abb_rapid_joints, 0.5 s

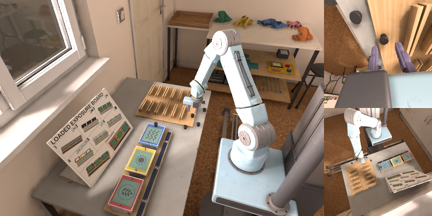R joints 50 41 5 122 -16 20 -132, 355 -308 795, 0 0 -100, 100 2 0, 35. Torso joints 490. Base. Camera 244 689 1665, 24 -72 -65, -95 -30 -1
MoveAbsJ [50.1,40.6,4.9,122.2,-15.7,20.0,-132.4], vmax, fine, tool0;
g_MoveTo 35.4;
Set_torso [490.2];
Set_base [0.0,0.0,0.0];

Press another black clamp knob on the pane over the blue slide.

MoveAbsJ [49.1,43.9,4.1,121.8,-15.5,16.7,-130.6], vmax, fine, tool0;
Set_base [0.0,-0.3,0.0];
